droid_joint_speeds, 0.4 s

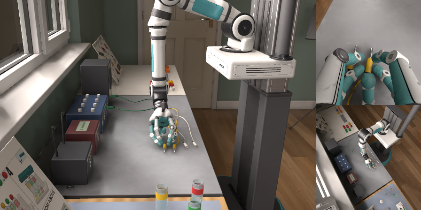R joints -8 61 120 -81 -51 143, 419 242 761, 1 77 -63, 58 -52 -63, 26, tips 0 -26 147, 23 -8 147, 10 13 146, 12 -17 93, -15 -6 146. Torso joints 721. Base. Camera 625 1409 1357, -14 -93 -35, -99 14 1

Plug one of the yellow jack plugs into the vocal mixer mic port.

[-0.01, 0.04, -0.02, 0.02, 0.02, -0.02, 0.83, 0.000, 0.000, 0.000, 0.000, 0.000, 0.000, -0.006, 0.007, 0.003, 0.000, 0.000, 0.000, -0.003, 0.007, 0.002, 0.000, 0.000, 0.000, 0.000]
